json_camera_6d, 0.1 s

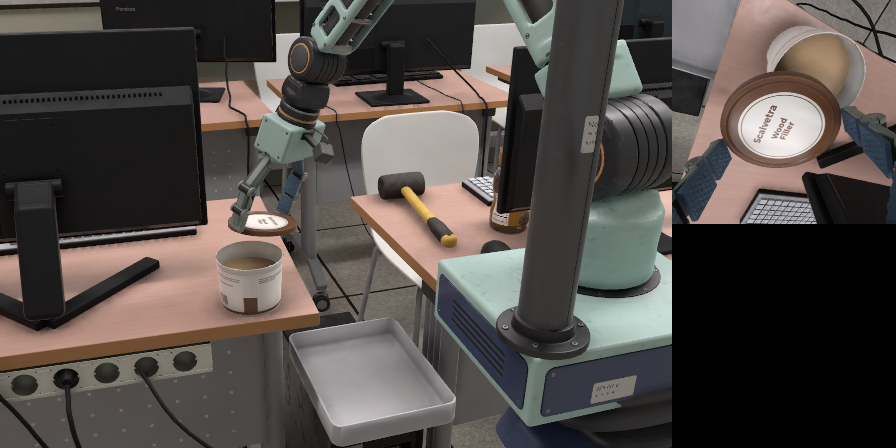R -124 -14 1227, -34 83 44, -53 22 -82, 115. Camera 1339, 1 -91 -40
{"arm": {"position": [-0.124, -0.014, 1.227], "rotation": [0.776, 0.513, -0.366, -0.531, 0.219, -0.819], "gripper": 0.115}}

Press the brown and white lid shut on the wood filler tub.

{"arm": {"position": [-0.123, -0.013, 1.219], "rotation": [0.775, 0.513, -0.369, -0.530, 0.210, -0.822], "gripper": 0.106}}
